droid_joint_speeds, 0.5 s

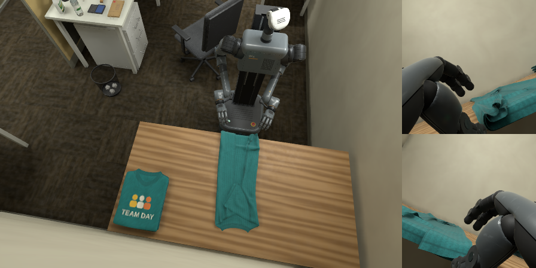R joints -38 17 -22 122 11 11 3, 441 -166 33, 76 33 -55, 59 -1 81, 57, tips 17 10 124, 27 83 125, 6 84 125, -16 84 121. L joints -39 3 -30 119 -9 10 9, 443 85 45, 77 -34 -54, -58 -1 -82, 57, tips 17 -10 123, 27 -83 125, 6 -84 125, -16 -83 121. Torso joints 583. Base. Camera 1251 -209 1557, -41 -7 -91, -16 99 0

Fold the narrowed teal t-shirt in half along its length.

[0.01, 0.00, -0.01, -0.04, 0.00, 0.06, -0.02, 0.21, 0.000, -0.021, 0.000, 0.002, 0.020, 0.000, 0.000, 0.020, 0.000, -0.001, 0.019, 0.000, 0.00, 0.00, 0.00, -0.05, 0.00, 0.09, -0.02, 0.22, 0.000, 0.019, 0.002, 0.002, -0.020, 0.000, 0.000, -0.020, 0.000, -0.001, -0.022, 0.000, 0.000, 0.000, 0.000, 0.000]
